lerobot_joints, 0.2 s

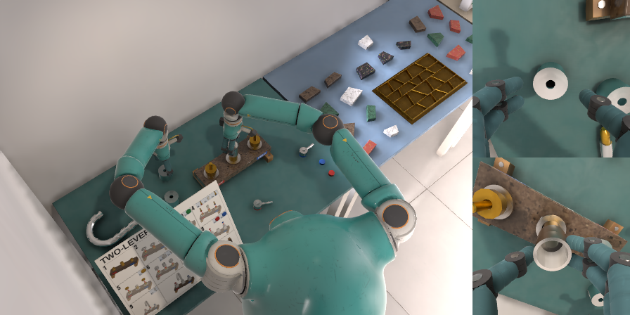R joints 107 15 -77 54 -85 88 97, 534 79 153, 0 0 -100, -80 60 0, 32, tips 0 -25 145, 12 24 146, -12 24 146. L joints 96 64 -96 75 -77 70 -139, 564 325 78, 1 0 -100, -98 -22 -1, 62, tips 0 40 145, 12 -39 147, -12 -39 146. Torso joints 464. Base. Camera -348 316 1545, 51 -14 -85, -26 -97 1
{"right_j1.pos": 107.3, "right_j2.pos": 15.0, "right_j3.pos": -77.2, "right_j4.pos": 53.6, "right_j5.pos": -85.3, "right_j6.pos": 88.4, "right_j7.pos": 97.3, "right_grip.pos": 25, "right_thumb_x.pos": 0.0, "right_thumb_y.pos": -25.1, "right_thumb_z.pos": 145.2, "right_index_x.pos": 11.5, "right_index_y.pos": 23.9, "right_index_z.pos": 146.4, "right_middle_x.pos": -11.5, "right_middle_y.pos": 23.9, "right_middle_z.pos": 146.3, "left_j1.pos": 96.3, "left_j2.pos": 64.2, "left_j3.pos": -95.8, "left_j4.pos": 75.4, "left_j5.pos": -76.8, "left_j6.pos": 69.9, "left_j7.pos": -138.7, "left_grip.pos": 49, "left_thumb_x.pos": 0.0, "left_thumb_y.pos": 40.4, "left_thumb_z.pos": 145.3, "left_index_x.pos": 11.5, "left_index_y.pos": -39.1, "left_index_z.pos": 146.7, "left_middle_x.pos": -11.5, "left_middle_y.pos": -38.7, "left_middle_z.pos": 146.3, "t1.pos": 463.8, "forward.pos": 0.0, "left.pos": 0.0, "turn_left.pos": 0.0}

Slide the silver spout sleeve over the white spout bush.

{"right_j1.pos": 105.7, "right_j2.pos": 14.5, "right_j3.pos": -78.0, "right_j4.pos": 53.7, "right_j5.pos": -86.3, "right_j6.pos": 86.7, "right_j7.pos": 97.5, "right_grip.pos": 14, "right_thumb_x.pos": 0.0, "right_thumb_y.pos": -10.9, "right_thumb_z.pos": 140.8, "right_index_x.pos": 11.5, "right_index_y.pos": 11.7, "right_index_z.pos": 143.0, "right_middle_x.pos": -11.5, "right_middle_y.pos": 13.7, "right_middle_z.pos": 143.8, "left_j1.pos": 96.3, "left_j2.pos": 64.2, "left_j3.pos": -95.8, "left_j4.pos": 75.5, "left_j5.pos": -76.8, "left_j6.pos": 69.9, "left_j7.pos": -138.7, "left_grip.pos": 50, "left_thumb_x.pos": 0.0, "left_thumb_y.pos": 40.9, "left_thumb_z.pos": 145.3, "left_index_x.pos": 11.5, "left_index_y.pos": -38.7, "left_index_z.pos": 146.6, "left_middle_x.pos": -11.5, "left_middle_y.pos": -39.0, "left_middle_z.pos": 146.3, "t1.pos": 463.8, "forward.pos": 0.1, "left.pos": -0.1, "turn_left.pos": 0.0}
